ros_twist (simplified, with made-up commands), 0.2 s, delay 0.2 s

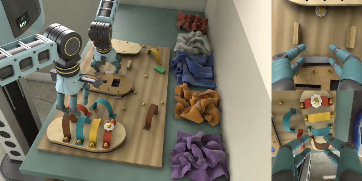R 346 -243 137, 0 0 -100, -11 -99 0, 30, tips 19 -23 131, 19 23 131, -19 24 131, -19 -24 131. L 363 83 33, -2 34 -94, 100 5 0, 51, tips 19 35 131, 19 -32 131, -19 -38 131, -19 38 131. Base. Camera 569 -697 663, -7 72 -69, 99 14 4

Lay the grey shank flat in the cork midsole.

right_twist: {linear: {x: 0.000, y: 0.000, z: 0.000}, angular: {x: 0.00, y: 0.00, z: 0.00}}
right_gripper: {position: 0.030}
right_thumb: {thumb_x: 0.000, thumb_y: 0.000, thumb_z: 0.000}
right_index: {index_x: 0.000, index_y: 0.000, index_z: 0.000}
right_middle: {middle_x: 0.000, middle_y: 0.000, middle_z: 0.000}
right_ring: {ring_x: 0.000, ring_y: 0.000, ring_z: 0.000}
left_twist: {linear: {x: -0.001, y: 0.002, z: 0.018}, angular: {x: 0.00, y: 0.00, z: 0.00}}
left_gripper: {position: 0.058}
left_thumb: {thumb_x: 0.000, thumb_y: 0.000, thumb_z: 0.000}
left_index: {index_x: 0.000, index_y: 0.000, index_z: 0.000}
left_middle: {middle_x: 0.000, middle_y: 0.000, middle_z: 0.000}
left_ring: {ring_x: 0.000, ring_y: 0.000, ring_z: 0.000}
cmd_vel: {linear: {x: 0.000, y: 0.000}, angular: {z: 0.00}}
